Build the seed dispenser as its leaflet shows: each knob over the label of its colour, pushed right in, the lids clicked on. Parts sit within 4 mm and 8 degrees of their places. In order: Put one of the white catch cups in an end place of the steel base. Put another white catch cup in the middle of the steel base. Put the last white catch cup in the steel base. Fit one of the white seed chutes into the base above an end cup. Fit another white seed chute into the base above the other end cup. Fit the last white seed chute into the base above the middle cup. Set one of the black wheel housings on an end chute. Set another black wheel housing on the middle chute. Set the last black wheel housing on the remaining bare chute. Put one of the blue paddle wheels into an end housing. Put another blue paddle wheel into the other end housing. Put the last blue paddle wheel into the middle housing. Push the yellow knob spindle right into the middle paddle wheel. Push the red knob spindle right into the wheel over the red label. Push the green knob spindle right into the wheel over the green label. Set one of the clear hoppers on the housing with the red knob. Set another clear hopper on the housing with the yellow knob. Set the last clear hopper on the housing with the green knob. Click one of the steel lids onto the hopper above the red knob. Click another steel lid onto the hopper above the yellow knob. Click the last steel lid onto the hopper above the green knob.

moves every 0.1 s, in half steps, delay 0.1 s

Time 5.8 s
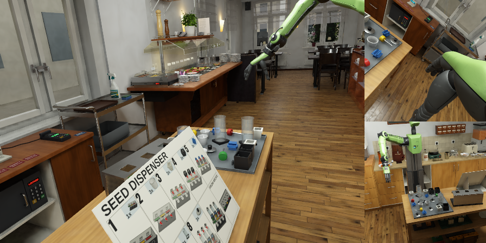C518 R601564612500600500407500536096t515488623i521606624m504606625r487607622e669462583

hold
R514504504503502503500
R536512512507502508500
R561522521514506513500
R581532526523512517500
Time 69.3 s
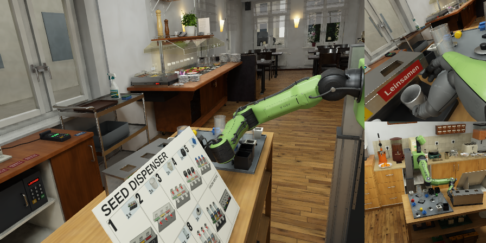C518 R487616479415552509506493600061t515509624i524584625m507585625r490540566e562589511

R527484504516488503500
R523488502519486502500
R522490501520484500500
R521490498520484500500
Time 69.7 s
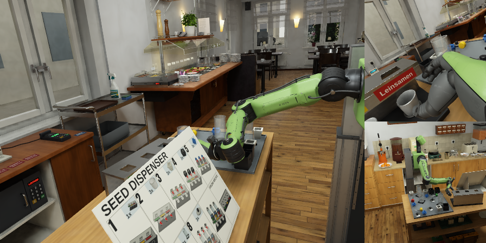C518 R493613479413550507497480598061t515509624i524584625m507585625r490540566e562583516

R520492494517486497500
R518496490515486496500
R515496487511488496500
R514496484509490495500
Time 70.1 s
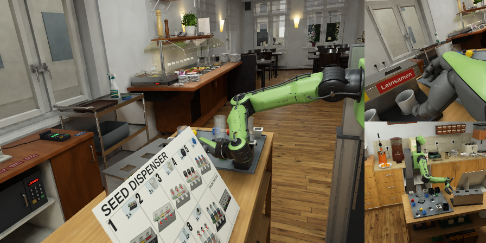C518 R497612478414550504486469594061t515509624i524584625m507585625r490540566e561577518

R513496482505490494500
R514496474503488493500
R516492461498486490500
R517486444492486488500
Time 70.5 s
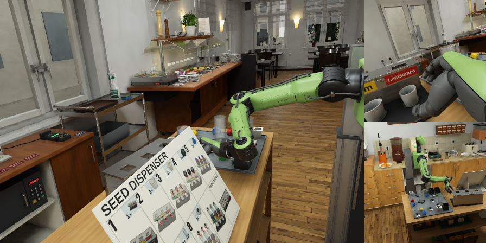C518 R500611473416554499477467591061t515509624i524584625m507585625r490540566e560575519

R520482428488484483500
R522480424488482483500
R518482436488484488500
R513488458493488492500
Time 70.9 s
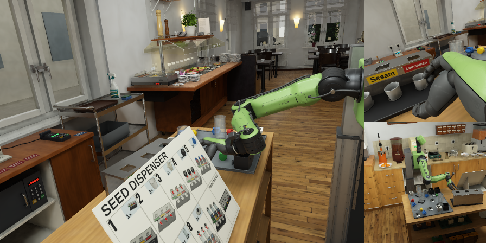C518 R504608458423563485464477590061t515509624i524584625m507585625r490540566e561583515

R507494479
hold
R500500500
hold
hold
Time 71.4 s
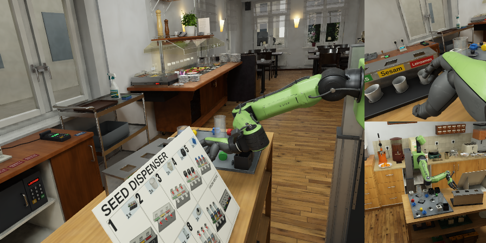C518 R505607454426564481460480589061t515509624i524584625m507585625r490540566e561586513

hold
R500496500
R500486500e500486500
R500474500e500474500
R500466500e502462501
R502458501e500458500
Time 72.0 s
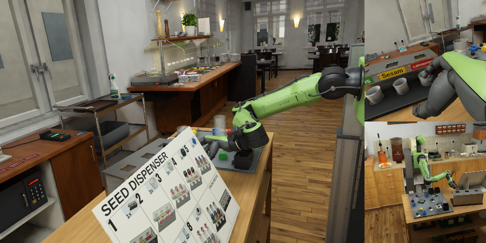C518 R505604454426564481460480589061t515509624i524585625m507585625r490540566e561583513

R502450501e498454499
R500444500e499452497
R500446500e498452499
R500450500e500452500
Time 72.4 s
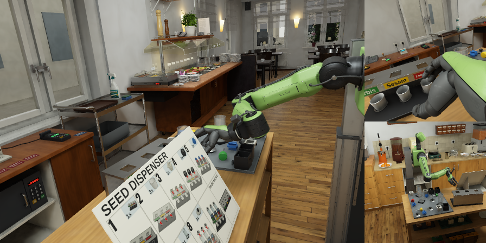C518 R505594454425564481460480589061t515509624i524584625m507585625r490540566e561574512

R500454500e500454500
R500452500e500452500
R502452501e500452500
R502450501e500452500
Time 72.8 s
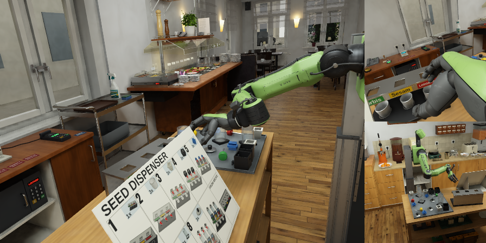C518 R505584454425564481460480589061t515509624i524584625m507585625r490540566e561564512

R499452502e500454500
R499454502e500454500
R500454500e500454500
R502452501e500454500
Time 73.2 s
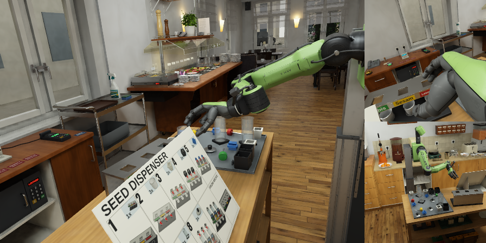C518 R505572454425564481460480589061t515509624i524584625m507585625r490540566e561552512

R502452501e500454500
R500452500e500452500
R500452500e500454500
R500452500e500452500
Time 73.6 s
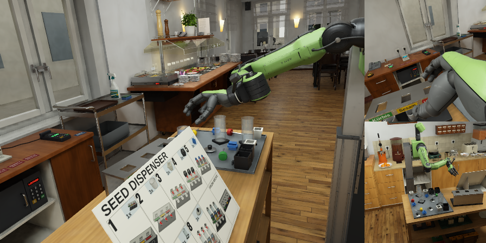C518 R505564454425564481460480589061t515509624i524585625m507585625r490540566e561544512

R500452500e500452500
R500452500e500454500
R502454501e500454500
R501462503e501456503
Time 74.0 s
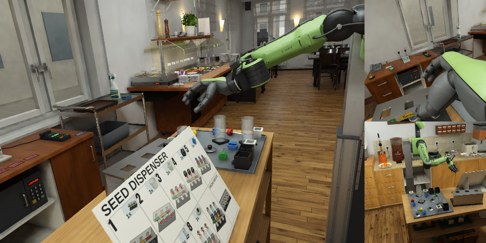C518 R505553454425564481460480589061t515509624i524585625m507585625r490540566e561534512

R499472502e503462503
R500482500e501476503
Re500492500
hold
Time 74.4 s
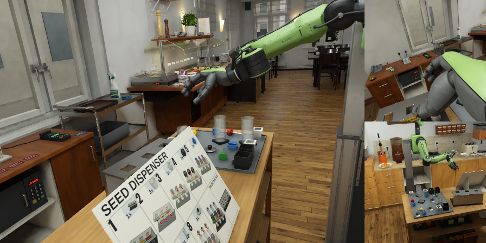C518 R505547455426564481460480589061t515509624i524585625m507585625r490540566e561527513

hold
hold
hold
B500500499
B500500489
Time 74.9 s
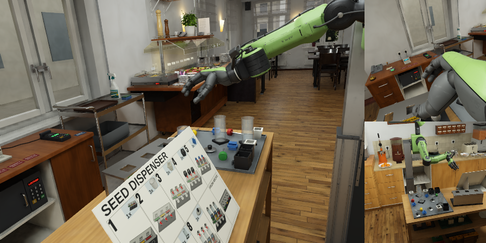C518 R505547454426564481460480589061t515509624i524584625m507585625r490540566e561527513

B500500471
R499498502 B500500453
B500500445
R500500504 B500500448
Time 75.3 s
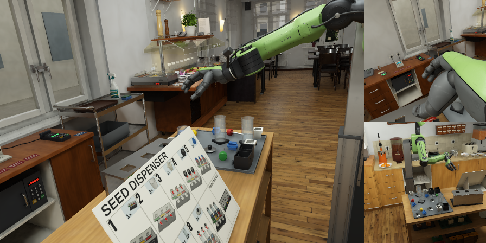C518 R504547470424564488468480593061t515509624i524584625m507585625r490540566e564527521

R502500501 B500500461
B500500481
R501498494
hold
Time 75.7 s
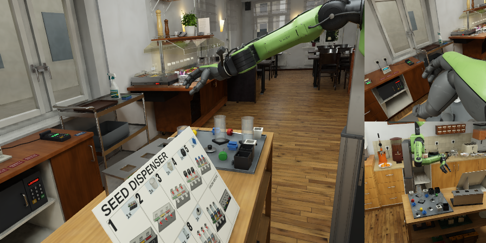C518 R504547487423564495477480595061t515509624i524585625m507585625r490540566e570527534

hold
hold
hold
hold
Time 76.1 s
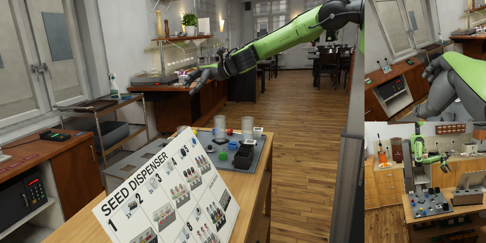C518 R504547486423564495477480595061t515509624i524585625m507585625r490540566e570527533

hold
R515516505509496495500t500498500i500502500m500501500
R534536513520490489500
R552554522528484482500t500499500i500501500m500501500
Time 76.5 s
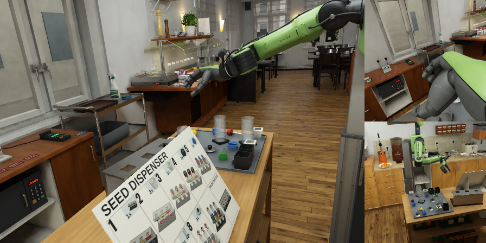C518 R507551488426567496473475593063t515508624i524586625m507585625r490540566e571526535

R566566528532480477500
R578574531535478472500
R585576535537476468500
R590574539533478467500
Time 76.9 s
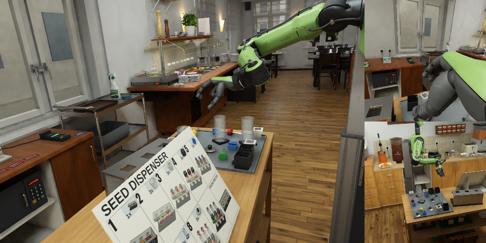C518 R521564494437578503456462581063t515508624i524586625m507586625r490540566e574522541

R591570542531480466500
R593568542528482462500
R594566545526480462500
R596564546523480460500
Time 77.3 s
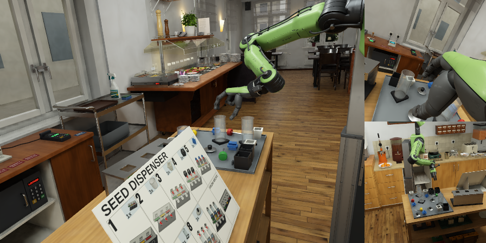C518 R541579503457589513435460564063t515508624i524586625m507586625r490540566e578518547

R593560547521480459500
R584556543517480462500
R575548539514482465500
R559538529511488472500
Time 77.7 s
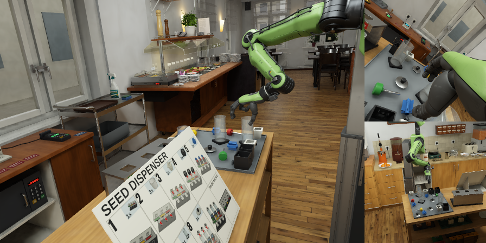C518 R561592514482596522415474546063t515508624i524586625m507586625r490540566e582512552

R547528522506492478500
R527516512503496488500
hold
hold
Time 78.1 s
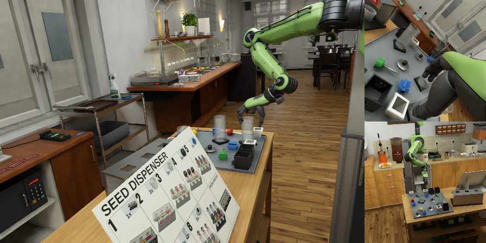C518 R568596517491597524411481542063t515508624i524586625m507586625r490540566e584512554

R501500498500500500500
R501504498
R500520500495500496500
R497540501493500492500
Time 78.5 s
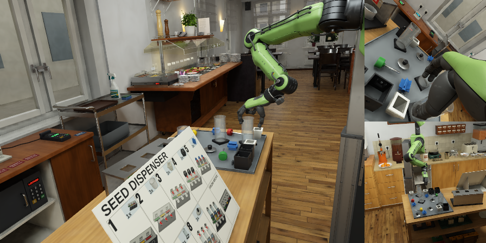C518 R568596517492597524411482542063t515508624i524586625m507586625r490540566e585512554

R497562503489498486500
R497574501485498484500
R499570502487498485500
R500558500490500489500
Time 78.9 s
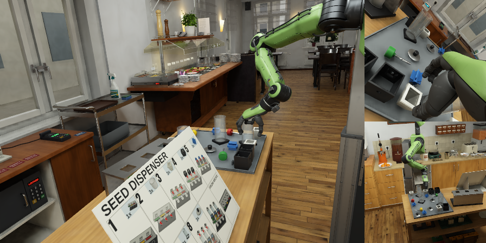C518 R568611517502599515410496543063t515508624i524586625m507586625r490540566e595520558

R500542500494500493500
R501528498498500495500
R499514497
hold
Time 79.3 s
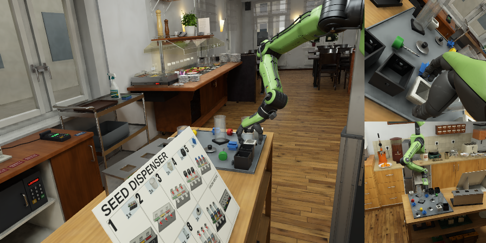C518 R568618517506599513410500543063t515508624i524586625m507586625r490540566e601526559

R500500500
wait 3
Rt500506500i500494500m500495500
hold
Ri500495500m500495500
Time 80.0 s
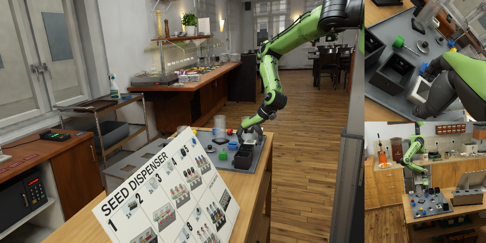C518 R568618517506599513410500543058t515510624i524583625m507583625r490540566e601526559

Rt500504500i500495500m500495500
Rt500504500i500495500m500495500
Rt500504500i500495500m500495500
Rt500504500i500495500m500495500
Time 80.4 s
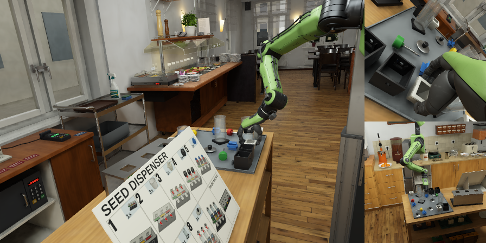C518 R568618517506599513410500543047t515515624i524577625m507577625r490540566e601526559

Rt500501500i500499500m500499500
Rt500508499i500498500m500498499r500500499
Rt501515498i499495499m500495498r500500497
Rt501518497i499492499m499492498
Rr500500497
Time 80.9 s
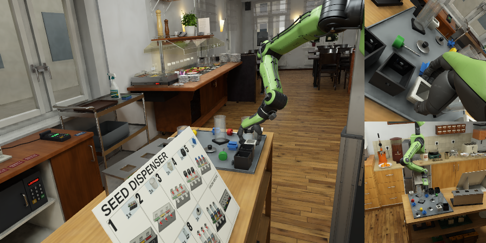C518 R568618517506599513410500543044t515517624i524576625m507576625r490540564e601526559

R500492500t501517497i499490499m500490498r500500497
R500480500500500504500i499490498
R500466500502500505500r500500497
R500458500501498507500t501518497
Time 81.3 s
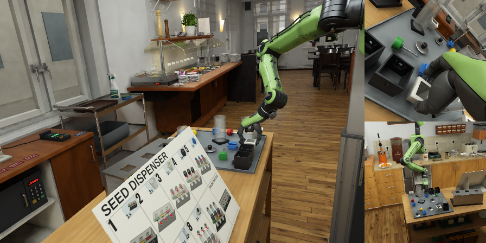C518 R568615517504599513410499543043t515517624i523575625m507575625r490540561e597522559

R501446498505498509500r500501497
R500434496511500514500
R495432491515502516500
R482442487514502517500r500501498
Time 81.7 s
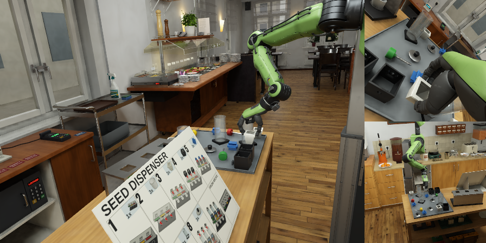C518 R568605517498599516410491542043t515517624i523575625m507575625r490541558e588514556

R464452482512504517500
R447456476511506518500
R427458467511508520500
R408456460509508519500
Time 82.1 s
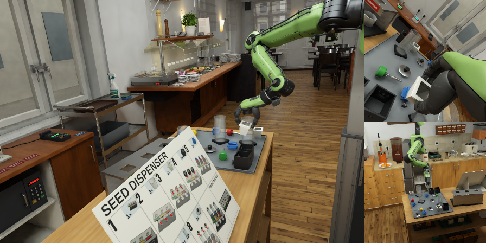C518 R561594513486596526413476543043t515517624i523575625m507575625r490542556e586517554

R396456454507512519500
R389458454505514513500
R387464455501514507500
R383474457497514501500
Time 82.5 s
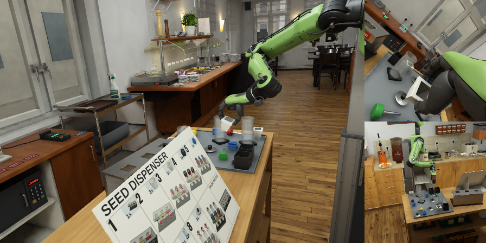C518 R540586505478592533420464548043t515517624i523575625m507575625r490542556e584529547

R380486458494512495500
R376494459492510490500
R378498459489506486500
R380500458488504483500
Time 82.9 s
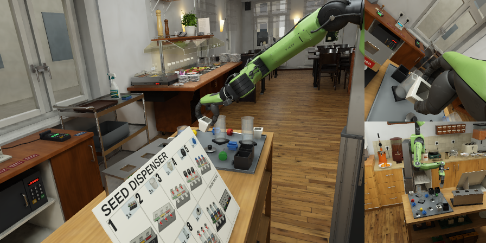C518 R512582495486594531424470558043t515517624i523575625m507575625r490542556e577544526

R387500459487500481500
R394498458485496480500
R404498460484492482500
R416498463484488486500
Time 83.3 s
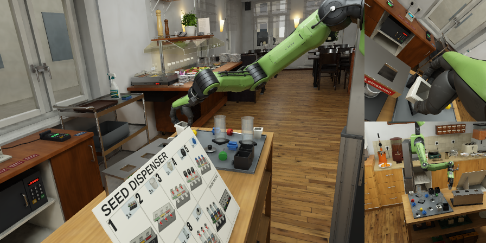C518 R492582487499597522422486560043t515517624i523575625m507575625r490542556e570545509

R430496470487488490500
R447496476490488493500
R467498485493492497500
hold
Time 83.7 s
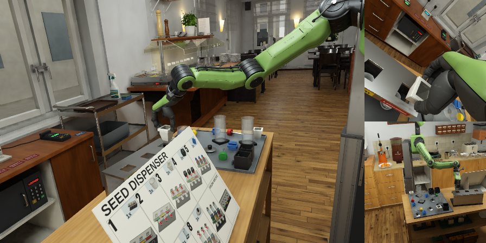C518 R477581479508599512416500554043t515517624i523575625m507575625r490542556e561538492

hold
hold
hold
hold
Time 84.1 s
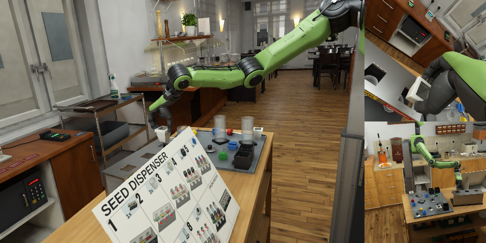C518 R476582479508599512415500553043t515517624i523575625m507575625r490542556e561538492

hold
R499500502
hold
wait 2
R498516499499500497500
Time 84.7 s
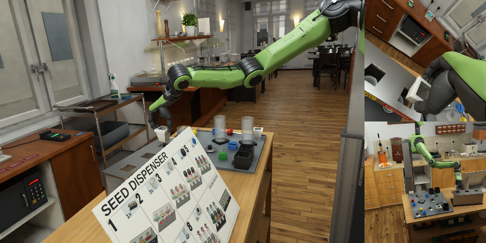C518 R476582479508599512416500554043t515517624i523575625m507575625r490542556e561538492

R496534500497500497500
R497548501496500498500
R499548502496500500500
R500542500
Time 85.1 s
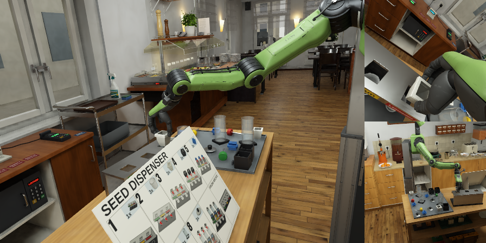C518 R475589479509599510416503554043t515517624i523575625m507575625r490542556e561539490

R500532500
R500522500497500501500
R502516501
hold
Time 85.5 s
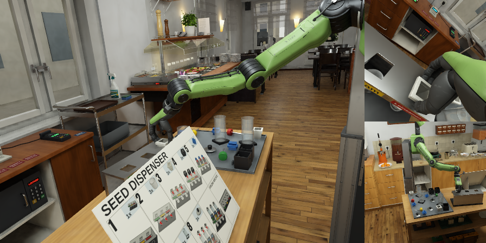C518 R475595480509599508415504553043t515517624i523575625m507575625r490542556e562539489

Rt502518497i500492499m499492498r500501500
hold
hold
R498500499500500500500
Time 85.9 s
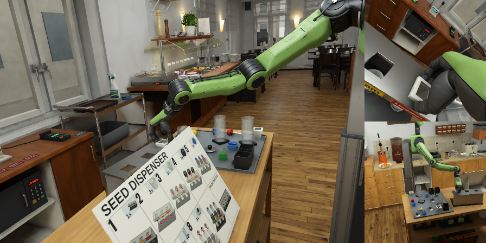C518 R475595479508599508416503553043t516517624i524575625m506575625r490543556e562540489

hold
hold
hold
Rt501517497i499493499
Rt500508499i500497499m500497499
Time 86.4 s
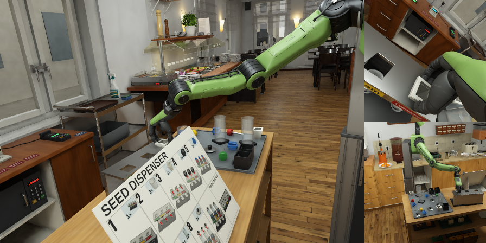C518 R475595479508599507415503553043t516517624i524575625m506575625r490543556e562540489

Rt500499500i500501500m500501500
Rt500498500i500502500m500502500
Rt500497500i500503500m500503500
Rt500497500i500504500m500504500
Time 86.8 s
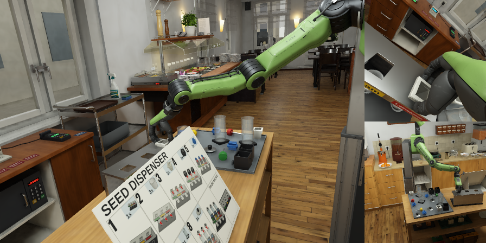C518 R475595479508599507415503553047t515514624i524576625m506577625r490543556e562540489

Rt500493500i500509500m500508500r500499503
Rt500495500i500509500r500498506
Ri500509500r500497507
Rr500498506
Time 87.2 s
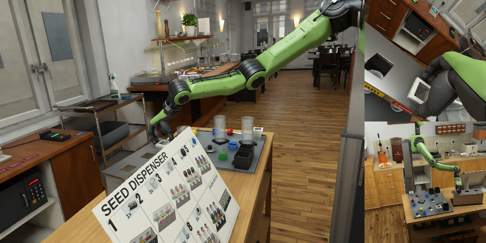C518 R475595479508599507415503553061t515509625i524585625m506584625r490541560e562540489

Rr500499504
R502494501501500498500
R503482499i500500501
R501464498503500499500i500498500r500500501
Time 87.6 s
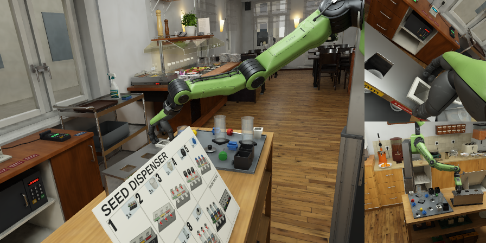C518 R475594479509599508416503553064t515508624i524589625m506585625r490540565e562539489

R502450496503500499500i500496500
R498450486503494499500
R495460473501486498500
R489472451502474496500
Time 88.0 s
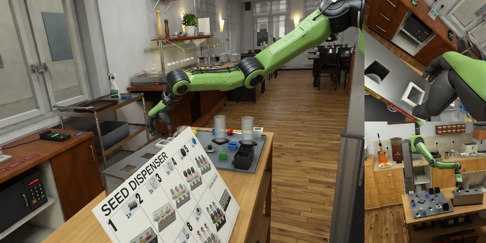C518 R475584477509599510413503550062t515508624i524585625m506585625r490540566e561537489

R486478430502462496500
R484478409501450498500
R482478399502444501500
R482478399504444502500
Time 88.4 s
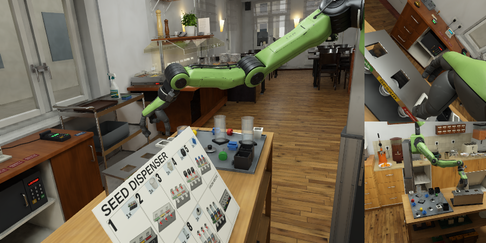C518 R472580463508599514403504524062t515508624i524585625m506585625r490540566e560536483

R484480409505450504500
R488484426504460506500
R493488444504470506500
R496492465503482503500
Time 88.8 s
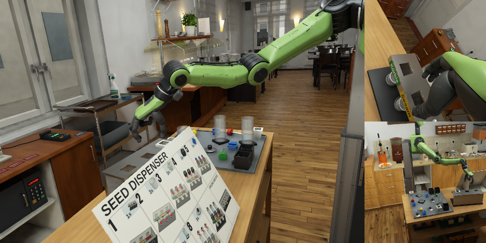C518 R469577446500598518400501491062t515508624i524585625m506585625r490540566e559533473

R498496486501492503500
hold
hold
hold
B500500495
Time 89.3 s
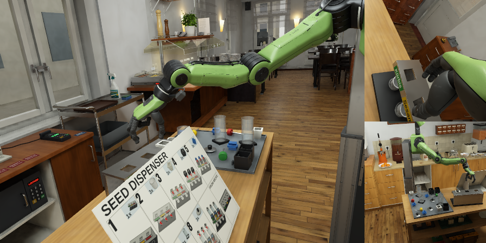C518 R468576443497598519401500485062t515508624i524585625m506585625r490540566e559532471

B500500483
R500500500 B500500467
R500500504 B500500452
R499500506 B500500441
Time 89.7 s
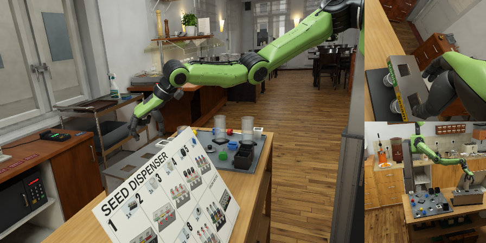C518 R467576452498598519401500489062t515508624i524585625m506585625r490540566e559532476

B500500432
R499500502 B500500427
B500500424
B500500426
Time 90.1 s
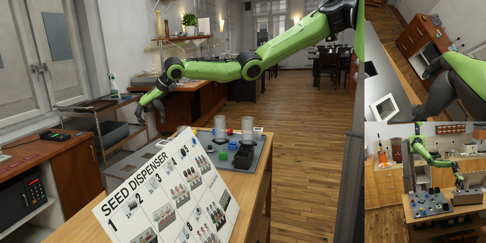C518 R467576498502598519401500511062t515508624i524585625m506585625r490540566e563532505

B500500432
B500500440
B500500452
R502498496 B500500465
